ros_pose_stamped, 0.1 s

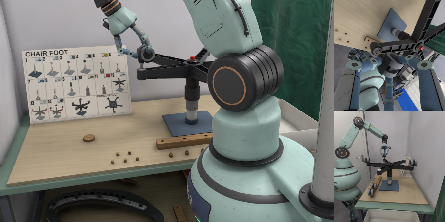R 130 -444 349, -54 -1 -84, -84 -2 54, 44, tips 0 -26 145, 27 16 146, -28 15 146. Base. Camera 294 576 581, -21 -89 -40, -97 24 -2
pose: {position: {x: 0.1305, y: -0.4441, z: 0.3493}, orientation: {x: 0.687, y: -0.670, z: -0.196, w: 0.201}}
gripper: {position: 0.0437}
thumb: {thumb_x: 0.0000, thumb_y: -0.0264, thumb_z: 0.1452}
index: {index_x: 0.0275, index_y: 0.0155, index_z: 0.1461}
middle: {middle_x: -0.0276, middle_y: 0.0153, middle_z: 0.1463}
base: {forward: 0.0000, left: 0.0000, turn_left: 0.000}

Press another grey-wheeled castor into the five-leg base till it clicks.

pose: {position: {x: 0.1305, y: -0.4441, z: 0.3443}, orientation: {x: 0.687, y: -0.670, z: -0.196, w: 0.201}}
gripper: {position: 0.0287}
thumb: {thumb_x: 0.0000, thumb_y: -0.0135, thumb_z: 0.1402}
index: {index_x: -0.0035, index_y: 0.0064, index_z: 0.1321}
middle: {middle_x: 0.0034, middle_y: 0.0052, middle_z: 0.1323}
